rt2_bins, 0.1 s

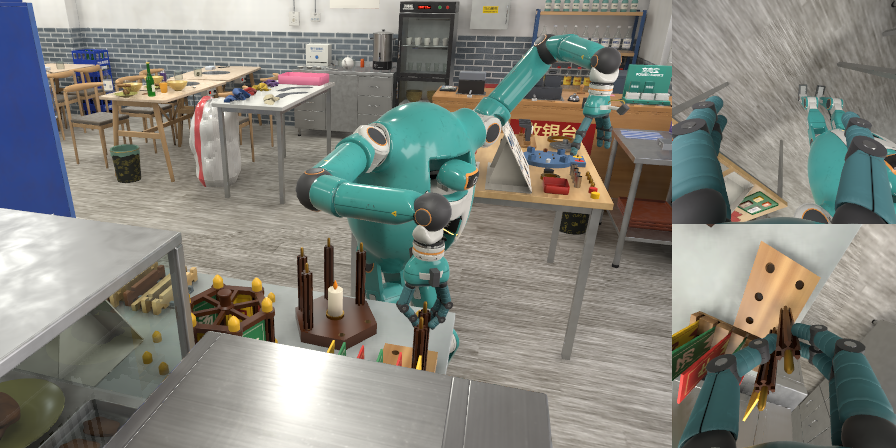R 498 -448 161, -1 0 -100, 35 94 -1, 12, tips 0 -13 144, 12 16 146, -12 17 146. L 340 328 370, 0 0 -100, 0 -100 0, 126, tips 0 75 145, 12 -74 147, -12 -74 147. Base. Camera 1143 -1106 756, -76 52 -39, 57 82 0

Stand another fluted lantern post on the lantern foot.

0 128 128 132 128 128 128 255 128 128 128 128 128 128 128 128 128 128 128 128 128 128 128 0 128 128 128 128 128 128 128 128 128 128 128 128
